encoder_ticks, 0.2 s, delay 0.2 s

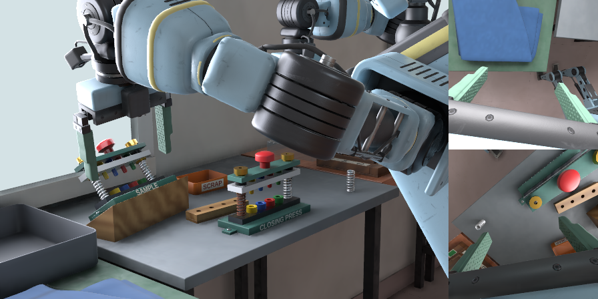R joints 146 42 -94 111 -68 95 103, 452 -174 231, 0 1 -100, 56 83 1, 110. L joints 53 105 -2 103 119 -97 -5, 385 496 273, 10 -20 -97, -35 -92 16, 110. Torso joints 338. Base. Camera -260 1271 518, 52 -82 -23, -85 -53 -2
3714,2525,981,3310,1275,3126,3225,110,2655,3247,2026,3218,3407,941,1987,110,338,0,0,2048

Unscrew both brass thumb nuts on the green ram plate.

3715,2525,982,3309,1276,3127,3225,110,2794,3128,1909,3218,3403,979,1742,110,337,0,0,2048
